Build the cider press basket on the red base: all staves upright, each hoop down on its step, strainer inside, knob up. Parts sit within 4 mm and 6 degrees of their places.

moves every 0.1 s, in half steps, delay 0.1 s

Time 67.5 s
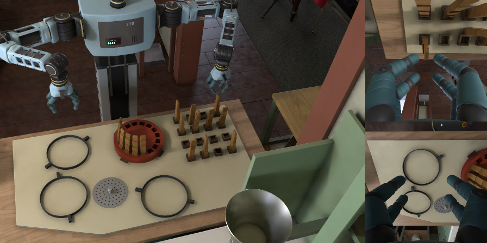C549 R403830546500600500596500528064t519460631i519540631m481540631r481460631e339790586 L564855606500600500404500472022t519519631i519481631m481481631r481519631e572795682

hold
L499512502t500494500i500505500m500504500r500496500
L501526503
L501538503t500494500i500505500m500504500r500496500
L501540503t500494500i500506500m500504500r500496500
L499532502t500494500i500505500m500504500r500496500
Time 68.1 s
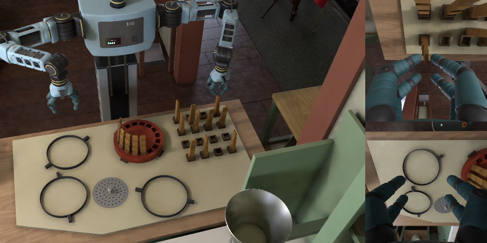C549 R403830546500600500596500528064t519460631i519540631m481541631r481460631e339790586 L564858606500600500404500472012t519514631i519485631m481485631r481515631e572795681

L499522502t500494500i500505500m500504500r500496500
Lt500499499i500501499m500504500r500496500
Lt500500499i500501499m500504500r500496500
Lm500504500r500496500
L499502502m500504500r500496500
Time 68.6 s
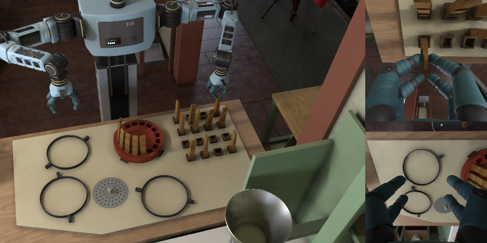C549 R402830547500600500596500528064t519460631i519541631m481541631r481460631e339790586 L564862606500600500404500473006t519510631i519488631m481490631r481510631e572796681

Lm500504500r500496500
L499496502t500494498i500509497m500507497r500493497
L499480502t500482491i500526486m500524485r500476485
L497458501500502500500t500473483i500539472m500536471r500464471
L492428498500510500500t500471480i500541466m500538466r500462466
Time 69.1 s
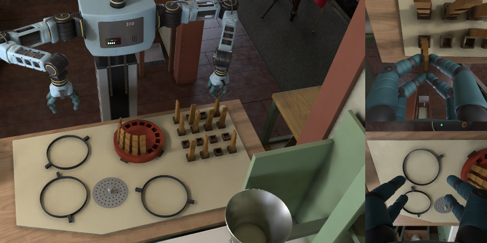C549 R403830546500600500596500528064t519460631i519540631m481540631r481460631e339790586 L564862606500600500404500473003t519509631i519489631m481494630r481506630e572796681

L484404488500520500500t500472481i500541466m500538467r500462467
L464390470500530500500
L444390453500538500500t500473482r500463468
L429392439500540500500
L421396433502542501500e514476394
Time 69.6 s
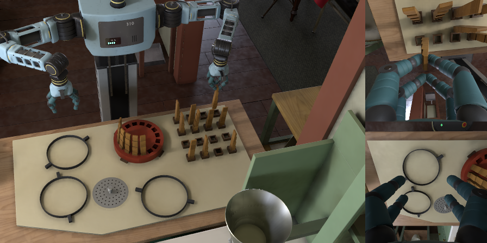C549 R403830547500600500596500528064t519460631i519541631m481541631r481460631e339790586 L560844602500600500401500486001t519507630i519490631m481495629r481505629e573794677

L417400428502542501500e508464384
L414408426500542500500
L408424420500542500500
L402444414500542500500
L396468409499542502500
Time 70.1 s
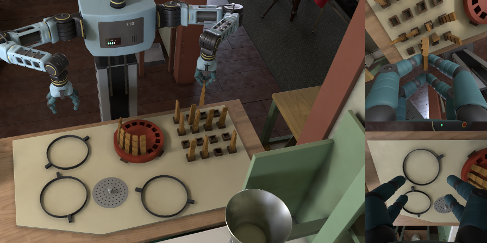C549 R403830546500600500596500528064t519460631i519541631m481541631r481460631e339790586 L543824587500600500401500516001t519507630i519490631m481495629r481505629e575788654

L393490406499542502500
L394512405499542502500
L394532408497542501500
L401552412497542501500e440504397
L405570416497542501500e438514408
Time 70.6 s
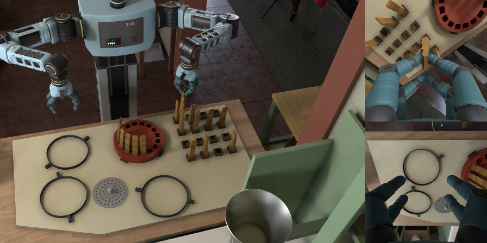C549 R402830546500600500596500528064t519460631i519541631m481541631r481460631e339790586 L522822567500600501411500545001t519507630i519490631m481495629r481505629e566783627

L412582420497542501500e436522416
L416588422497542501500
L419590424497540501500
L424586428496538502500
L436576439496530502500
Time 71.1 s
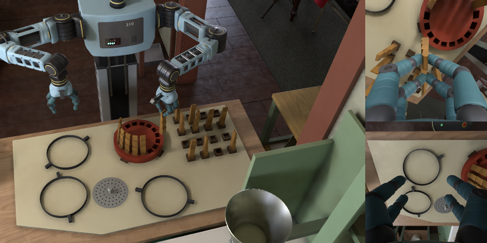C549 R402830546500600500596500528064t519460631i519541631m481541631r481460631e339790586 L503838550501600501428500569001t519507630i519490631m481495629r481505629e551787609

L449562453496520502500
L466548471497510501500
L481538484
L492526493
hold
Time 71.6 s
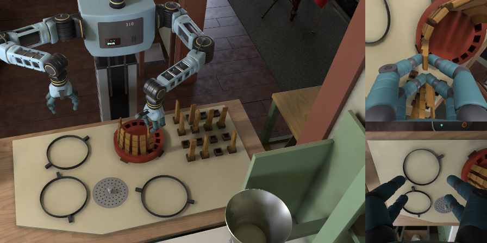C549 R402830546500600500596500528064t519460631i519541631m481541631r481460631e339790586 L492850540500600501438499579001t519507630i519490631m481495629r481505629e540793600

L502504501
hold
hold
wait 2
L505498503
hold
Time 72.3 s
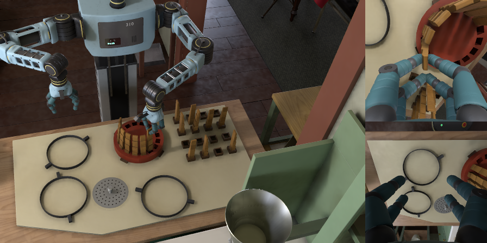C549 R402830546500600500596500528064t519460631i519541631m481541631r481460631e339790586 L492852540500600500438500579001t519507630i519490631m481495629r481505629e540794600

hold
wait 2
L500500504497500498500t500474483i500542465
L499500506494500494500
L499504506492498493500
L500508504
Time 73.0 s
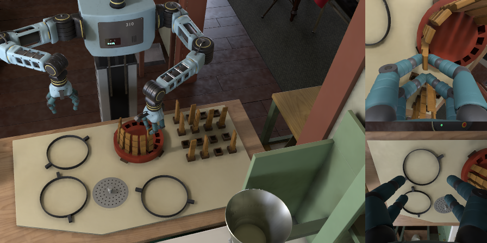C549 R402830546500600500596500528064t519460631i519540631m481541631r481460631e339790586 L492852540501600499438502579001t519507630i519490631m481495629r481505629e540794600

L501512503
L501514503
L501514503
L501514503
L501514503
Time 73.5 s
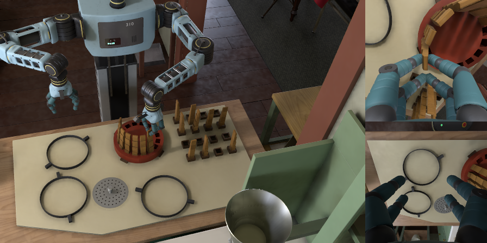C549 R402830546500600500596500528064t519460631i519540631m481540631r481460631e339790586 L492855540503600497438505578001t519507630i519490631m481495629r481505629e540794600

L501514503
L500514504
L500514504t500483491i500529482m500525483r500475483
L500514504t500497499i500505498m500505498r500495498
L502514504t500502500i500498500m500498500r500502500
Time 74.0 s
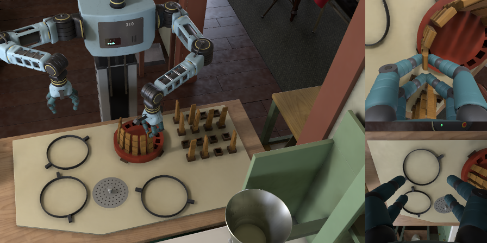C549 R402830546500600500596500528064t519460631i519540631m481541631r481460631e339790586 L492858540503600497438505578002t519507630i519490631m481495630r481505630e540796600

Lt500503500i500496500m500496500r500504500
Lt500504500i500496500m500496500r500504500
hold
Li500499500m500496500r500504500
Lt500502500m500496500r500504500
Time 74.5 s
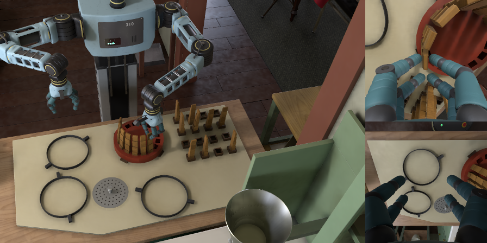C549 R402830546500600500596500528064t519460631i519540631m481540631r481460631e339790586 L492860540503600497438505578011t519512630i519485631m481491630r481509630e540797600

Lm500496501r500504501
L501486503t500506501i500496500m500493501r500507501
L501464503
L521446501500506500500
L556440496502516501500m500497500r500503500
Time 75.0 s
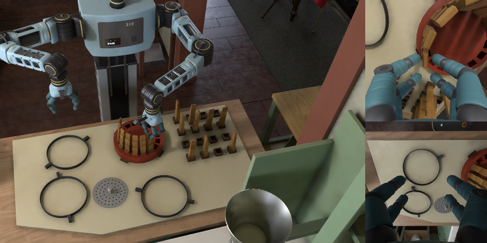C549 R402830546500600500596500528064t519460631i519540631m481541631r481460631e339790586 L492858540503600497438505578019t519517631i519483631m481484631r481516631e540796600

L593450492502524501500
L623470489503528502500
L636486485503530502500
L642496484503530502500
L642500484503530502500
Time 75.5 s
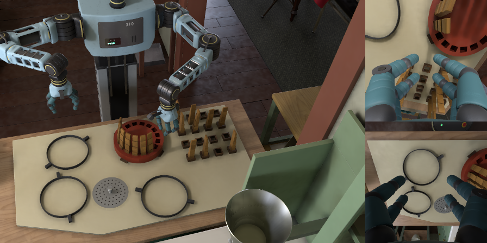C549 R402830546500600500596500528064t519460631i519541631m481541631r481460631e339790586 L509849538502600498450503587022t519519631i519481631m481481631r481519631e548793605

L641506486502530501500
L625516488502528501500
L597530492502524501500
L565532496501516498500
L532524500
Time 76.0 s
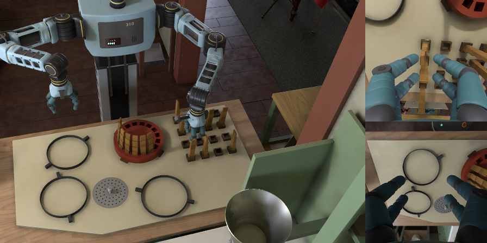C549 R402830546500600500596500528064t519460631i519540631m481541631r481460631e338790586 L536852534499600500468500595022t519519631i519481631m481481631r481519631e553794610

hold
hold
hold
hold
hold
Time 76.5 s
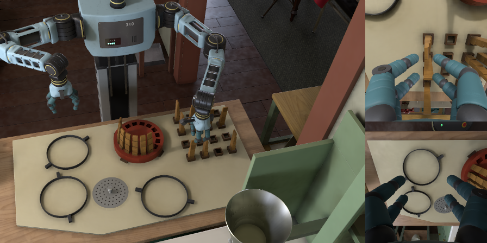C549 R402830546500600500596500528064t519460631i519540631m481541631r481460631e338790586 L540855534500600500472500596022t519519631i519481631m481481631r481519631e553796610

hold
L497498501
hold
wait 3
L500512504499498502500t500494500i500505500m500505500r500495500
L499526506499494502500
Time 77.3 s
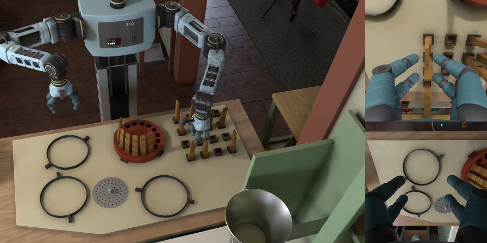C549 R402830546500600500596500528064t519460631i519540631m481541631r481460631e339790586 L540855534500600500472500596022t519519631i519481631m481481631r481519631e553796609

L499538506500492500500t500494500i500505500
L499540506500492500500t500494500i500505500m500505500r500495500
L500532504t500494500i500505500m500505500r500495500
L500522504t500494500i500505500m500505500r500495500
Lt500499500i500501500m500505500r500495500
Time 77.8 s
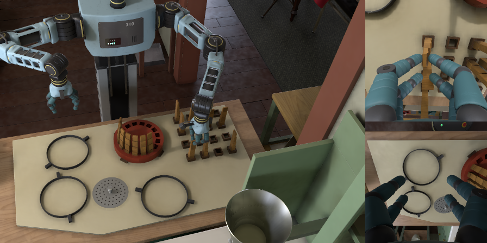C549 R402830546500600500596500528064t519460631i519540631m481541631r481460631e339790586 L540861534500600500468500595007t519510632i519487631m481487631r481513631e553798610

Lm500505500r500495500
L501502503i500500499m500505500r500495500
Lt500497499i500503499m500501500r500499500
Lt500485494i500520491m500517491r500483491
L501496503t500475485i500535477m500531477r500469477
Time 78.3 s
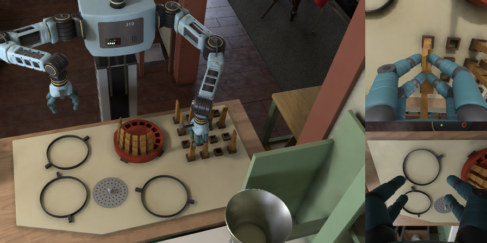C549 R402830546500600500596500528064t519460631i519540631m481541631r481460631e339790586 L540863534500600500468500595006t519509632i519487631m481493631r481507631e553799610

L501480503t500470479i500543466m500539466r500461466
L497458505500498500500i500543465
L480434511500490500500
L456422523500482500500
L420438537500472500500t500472481e508468510
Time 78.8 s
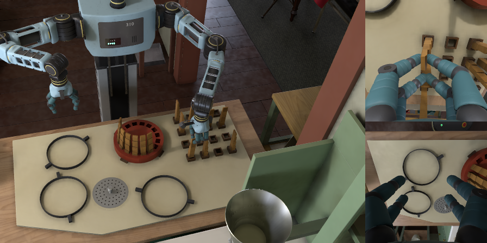C549 R402830546500600500596500528064t519460631i519540631m481541631r481460631e338790586 L539858535500600500466500594001t519506630i519489631m481495630r481505630e554797610

L393462548498468499500
L374486556500464500500
L366496558500464500500
L363500559500462500500
L362502560500462500500
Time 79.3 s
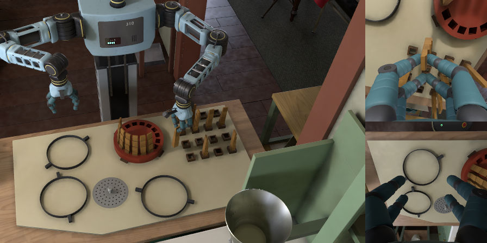C549 R402830546500600500596500528064t519460631i519541631m481541631r481460631e338789586 L519850543501600499447502585001t519506630i519489631m481495630r481505630e555793611

L362502560500462500500
L362502560499462502500
L361500559499464502500e447496460
L362500558499464502500e438492456
L366500558500464500500
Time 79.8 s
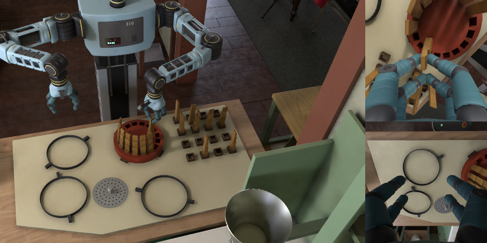C549 R402830546500600500596500528064t519460631i519540631m481541631r481460631e338789586 L490850555502600498426503567001t519506630i519489631m481495630r481505630e548792605

L373500553500466500500
L391500547500474500500
L412502539500482500500
L442508528
L464514518
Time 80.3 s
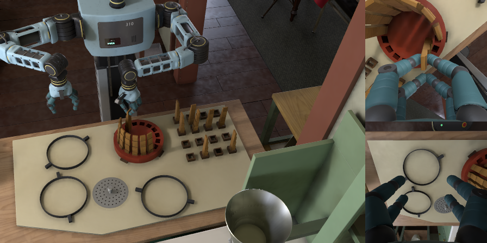C549 R402830546500600500596500528064t519460631i519540631m481540631r481460631e339790586 L465850565503600499414504550001t519506630i519489631m481495630r481505630e533791597

hold
L494506506499500502500
hold
L501500503
hold
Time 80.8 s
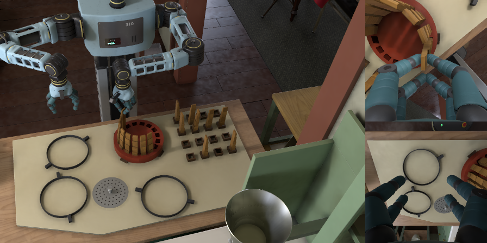C549 R402830546500600500596500528064t519460631i519541631m481541631r481460631e339790586 L460852567503600498413503549001t519506630i519489631m481495630r481505630e530792596

hold
hold
hold
L502500504
hold
hold
L503498502
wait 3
L500500504t500473481i500544464
L497504505
L495508504499498497500
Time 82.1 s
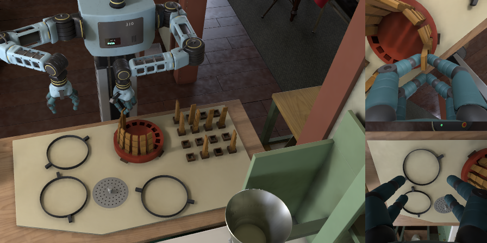C549 R402830546500600500596500528064t519460631i519541631m481541631r481460631e339790586 L461852567503600498413503549001t519506630i519489631m481495630r481505630e530792596

L498510503
L499512502
L501512503
L501514503
L502514504
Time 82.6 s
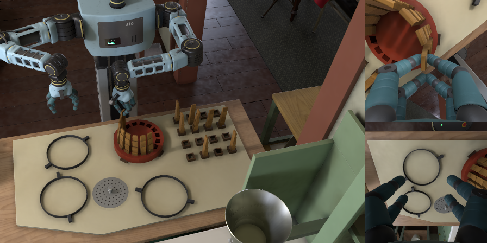C549 R402830546500600500596500528064t519460631i519541631m481541631r481460631e339790586 L460855567504600498412504548001t519506630i519489631m481495630r481505630e529793595

L502514504
L502514504
L502514501t500475484i500541469m500535472r500465472
L502514501t500488494i500521489m500518490r500482490
L501514503t500501500i500499500m500499500r500501500
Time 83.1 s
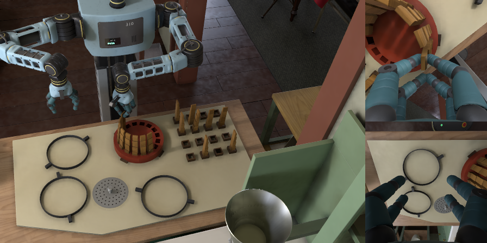C549 R402830546500600500596500528064t519460631i519540631m481541631r481460631e339790586 L460858567504600498412504548001t519506630i519489631m481495630r481505630e529794595

L502512504t500503500i500497500m500497500r500503500
Lt500504500i500496500m500496500r500504500
Lt500506500i500495500m500494500r500506500
Lt500506500m500494500r500506500
Li500500499m500495501r500505501
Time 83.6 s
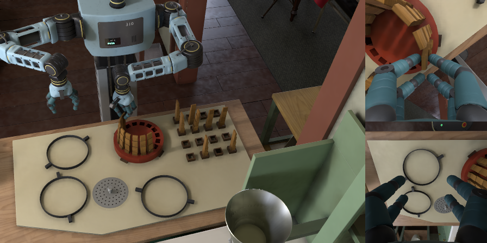C549 R402830546500600500596500528064t519460631i519541631m481541631r481460631e339790586 L460860567504600498412504548013t519512631i519484631m481490630r481510630e529795595

Li500502500m500496501r500504501
L501494503t500504501i500498500m500494501r500506501
L501474503t500504500
L508452502t500503500
L539442497499492502500i500499500m500498500r500502500
L576444494501484503500
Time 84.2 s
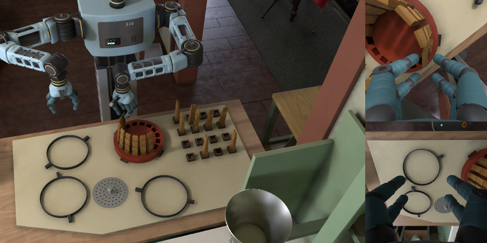C549 R402830546500600500596500528064t519460631i519540631m481540631r481460631e339790586 L460857567504600498412504548021t519519631i519481631m481482631r481518631e529794595

L611462489501478503500
L633478488502474501500
L643492487500474500500
L644498485500474500500
L644500485500474500500
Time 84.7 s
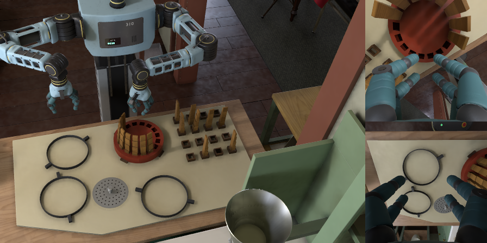C549 R402830546500600500596500528064t519460631i519540631m481540631r481460631e339790586 L481849564502600499406503535022t519519631i519481631m481481631r481519631e546791604

L644500485503474499500
L645500486503474499500
L645500486500474500500
L645500486500474500500
L644498485500474500500
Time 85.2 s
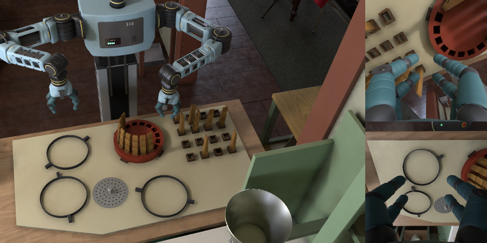C549 R402830546500600500596500528064t519460631i519540631m481541631r481460631e338790586 L510850560502600500402502518022t519519631i519481631m481481631r481519631e560792618

L644498485500474500500e530498548
L644498485500474500500e524496542
L644498485498472499500
L644500485498474499500
L643500487498474499500
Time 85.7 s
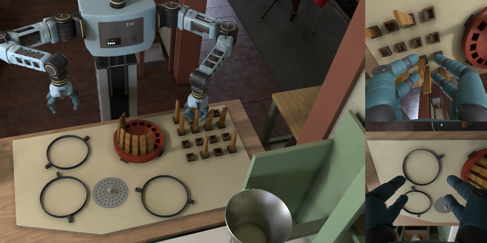C549 R402830546500600500596500528064t519460631i519540631m481541631r481460631e339790586 L540849557500600500400501499022t519519631i519481631m481481631r481519631e567792628

L641500486500474500500
L641504486500474500500
L635508484500474500500
L612522487498478499500
L581534492498482499500
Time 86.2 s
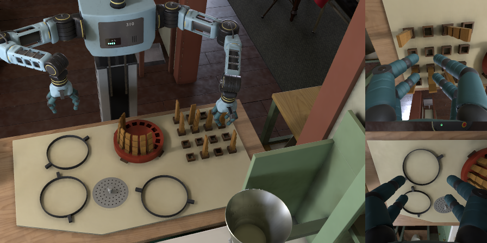C549 R403830546500600500596500528064t519460631i519540631m481540631r481460631e339790586 L569850553499600501402499480022t519519631i519481631m481481631r481519631e568793630

L544530496
hold
hold
L499500502
hold
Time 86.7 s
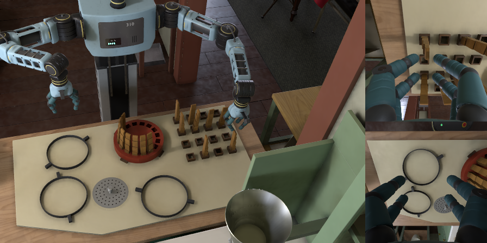C549 R403830546500600500596500528064t519460631i519541631m481541631r481460631e339790586 L580855552499600500404499472022t519519631i519481631m481481631r481519631e567795627

hold
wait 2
L496498502
L495498501
hold
hold
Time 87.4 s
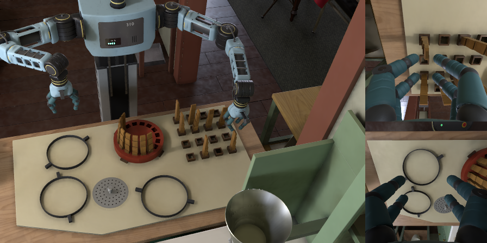C549 R403830546500600500596500528064t519460631i519541631m481541631r481460631e339790586 L580855552500600500404500473022t519519631i519481631m481481631r481519631e567795627

hold
hold
L498512503t500496500i500505500m500506500r500494500
L500526504
L500536504t500496500i500505500
L501538503t500496500i500505500m500506500r500494500
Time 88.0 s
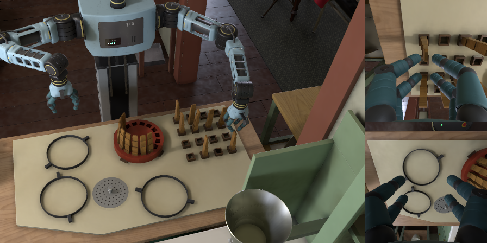C549 R403830546500600500596500528064t519460631i519541631m481541631r481460631e339790586 L579857552500600500404500473015t519516631i519485631m481486631r481514631e567796627

L499532502t500496500i500505500m500506500r500494500
L499522502t500496500i500505500m500506500r500494500
L499512502t500496500i500505500m500506500r500494500
Lt500499500i500501499m500502499r500498499
L498502503t500489495i500518491m500517491r500483491
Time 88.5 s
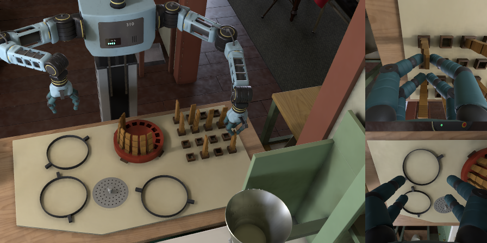C549 R403830546500600500596500528064t519460631i519541631m481541631r481460631e339790586 L579863551500600500404500473006t519511631i519489632m481493632r481507632e567798627

Lt500478487i500533477m500532477r500469477
Lt500472481i500541466m500539466r500461466
L499496502
L499478502i500540467
L495458504
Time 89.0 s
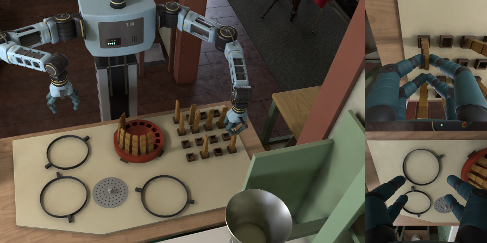C549 R403830546500600500596500528064t519460631i519540631m481541631r481460631e339790586 L579863552500600500404500473001t519509629i519491630m481495630r481505630e567798627

L479434508501508498500t500474483
L455420517501518498500
L420436529501530498500e514472531
L388460536501536498500e514478531
L367484533501538498500
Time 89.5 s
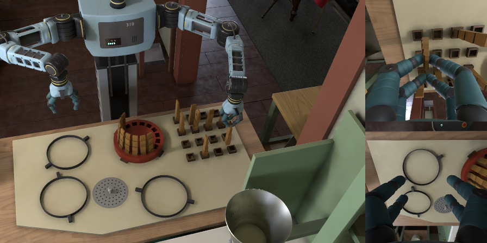C549 R403830546500600500596500528064t519460631i519540631m481540631r481460631e339790586 L571851554501600500401501483001t519509629i519491630m481495630r481505630e568794630

L356496524501540498500
L352500508501540498500
L351502493500540500500
L350502479500540500500
L350502474500540500500
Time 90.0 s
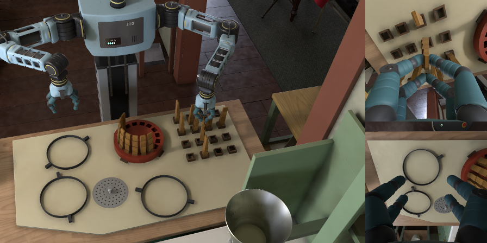C549 R403830546500600500596500528064t519460631i519540631m481541631r481460631e339790586 L543850557503600499401503511001t519509629i519491630m481495630r481505630e568792630

L351500473500542500500e447494420
L354500472500542500500
L358500472498540499500
L365500474498536499500
L383500478498528499500
